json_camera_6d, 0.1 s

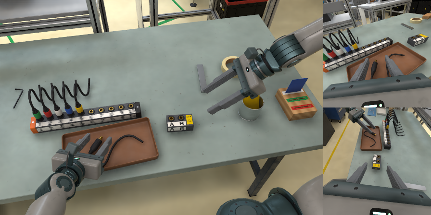R 153 -25 871, -70 48 53, -8 -79 61, 75. L -201 102 874, 17 -36 92, 98 15 -12, 60. Camera 811, -1 -61 -79
{"right": {"position": [0.153, -0.025, 0.871], "rotation": [-0.709, -0.387, -0.590, -0.078, -0.788, 0.611], "gripper": 0.075}, "left": {"position": [-0.201, 0.102, 0.874], "rotation": [0.088, -0.921, -0.380, 0.981, 0.145, -0.125], "gripper": 0.060}}

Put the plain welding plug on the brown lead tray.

{"right": {"position": [0.153, -0.025, 0.871], "rotation": [-0.709, -0.387, -0.590, -0.078, -0.788, 0.611], "gripper": 0.075}, "left": {"position": [-0.204, 0.087, 0.827], "rotation": [0.090, -0.920, -0.380, 0.981, 0.148, -0.125], "gripper": 0.060}}
